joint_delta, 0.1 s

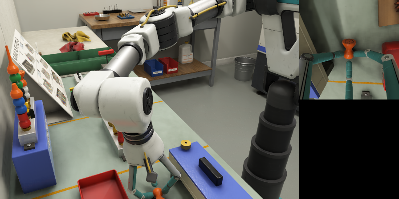R joints 79 1 -87 44 -95 98 -88, 563 68 23, -25 -10 -96, 67 -74 -10, 22, tips 0 -19 199, 15 10 199, -13 8 199. Torso joints 395. Base. Camera 796 452 510, -44 -77 -47, -87 50 -1

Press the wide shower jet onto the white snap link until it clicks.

R504506493524487490520485t500503499i498497499m500500500
